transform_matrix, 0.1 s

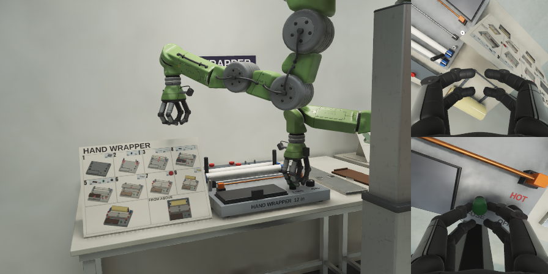R 330 79 85, 1 0 -100, 32 -95 0, 22, tips 18 -18 147, 18 20 148, -18 15 147, -18 -15 146. L 497 492 311, 0 0 -100, -57 82 0, 14, tips 18 15 131, 18 -15 131, -18 -15 130, -18 15 131. Base. Camera -747 775 462, 94 -30 -15, -31 -95 -4
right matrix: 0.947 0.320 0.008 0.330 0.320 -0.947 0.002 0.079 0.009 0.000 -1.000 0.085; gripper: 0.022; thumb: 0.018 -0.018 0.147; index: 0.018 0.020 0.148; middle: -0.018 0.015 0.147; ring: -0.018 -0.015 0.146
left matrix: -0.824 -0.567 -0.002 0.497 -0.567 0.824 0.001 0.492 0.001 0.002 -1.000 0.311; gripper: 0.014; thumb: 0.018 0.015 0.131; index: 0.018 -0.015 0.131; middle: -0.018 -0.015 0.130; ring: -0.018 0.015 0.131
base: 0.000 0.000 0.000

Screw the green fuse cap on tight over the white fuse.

right matrix: 0.947 0.320 0.008 0.330 0.320 -0.947 0.002 0.079 0.008 0.001 -1.000 0.084; gripper: 0.005; thumb: 0.018 -0.004 0.139; index: 0.018 -0.005 0.135; middle: -0.018 -0.005 0.135; ring: -0.018 0.004 0.136
left matrix: -0.824 -0.567 -0.002 0.497 -0.567 0.824 0.001 0.493 0.001 0.002 -1.000 0.311; index: 0.018 -0.014 0.130
